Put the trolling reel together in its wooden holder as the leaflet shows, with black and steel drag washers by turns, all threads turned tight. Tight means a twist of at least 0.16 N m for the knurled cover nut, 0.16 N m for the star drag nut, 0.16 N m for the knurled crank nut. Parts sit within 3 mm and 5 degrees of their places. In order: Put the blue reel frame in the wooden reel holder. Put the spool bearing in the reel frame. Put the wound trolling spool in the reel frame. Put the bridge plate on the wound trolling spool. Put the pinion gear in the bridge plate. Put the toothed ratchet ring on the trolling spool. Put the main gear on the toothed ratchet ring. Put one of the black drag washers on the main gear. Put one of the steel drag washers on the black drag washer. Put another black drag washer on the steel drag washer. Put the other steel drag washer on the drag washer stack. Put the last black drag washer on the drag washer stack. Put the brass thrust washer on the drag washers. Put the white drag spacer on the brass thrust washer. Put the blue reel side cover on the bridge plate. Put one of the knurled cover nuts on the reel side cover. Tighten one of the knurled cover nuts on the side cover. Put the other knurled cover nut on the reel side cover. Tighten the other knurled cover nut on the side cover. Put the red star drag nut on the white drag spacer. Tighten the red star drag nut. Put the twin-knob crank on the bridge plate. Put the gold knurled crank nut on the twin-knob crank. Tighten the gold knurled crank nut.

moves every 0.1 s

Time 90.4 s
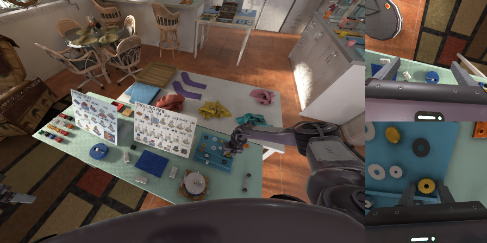C553 R577710339500600500599500485046e598583296 L360626265500600500402500519110e377535197

hold
R501500499500500500484
hold
hold
hold
hold
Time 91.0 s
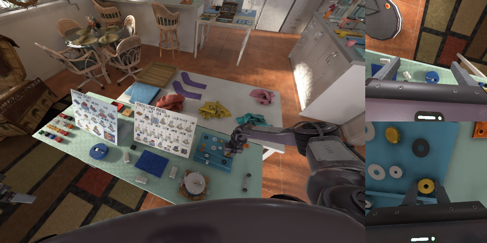C553 R577710339500600500599500485034e598583296 L360626265500600500402500519110e377535197

hold
hold
hold
R501485499
R499469497500499500500
R492463490501495500500
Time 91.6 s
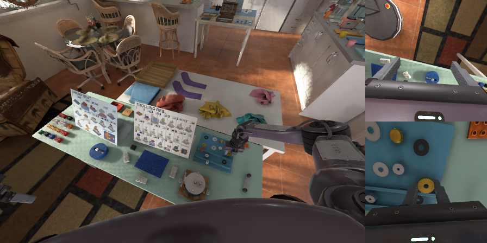C553 R577704338500600500599500485034e602578294 L360626265500600500402500519110e377535196

R482466479500489500500
R469470471500485500500e510483498
R457473467500483500500
R452474465499482500500
R452474465499482500500
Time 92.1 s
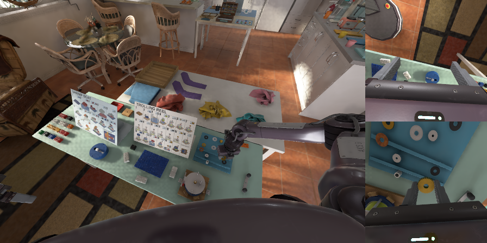C553 R558687323500600500599500513034e608570293 L360626265500600500402500519110e376535197

R454472465500482500500
R457470463500482500500
R460468461499483500500
R463467459499482500500e483496517
R469467456500482500500e480496517
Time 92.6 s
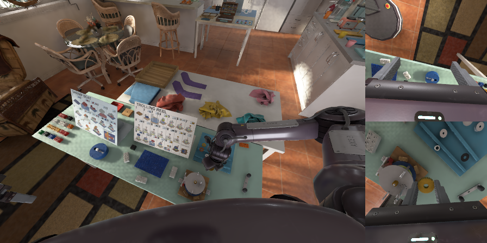C553 R535670303500600500589500546034e602569299 L360626265500600500402500519110e377535197

R475470455500483500500e480498516
R482482460499486500500e481504513
R489494468499489500500e483506510
R495502482
R500506494500498500500
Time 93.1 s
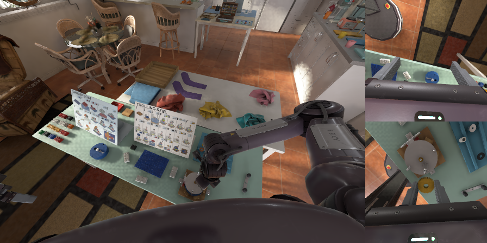C553 R526663285500600500576500565034e593570305 L360626266500600500402500519110e377535197

R502506499
R501502499
hold
hold
R497504504
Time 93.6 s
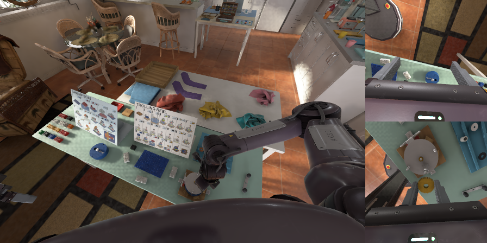C553 R526664284500600500576500565034e593571305 L360626265500600500402500519110e377535197

R494509508
R495512507
R498512504
R500510501
R501507500
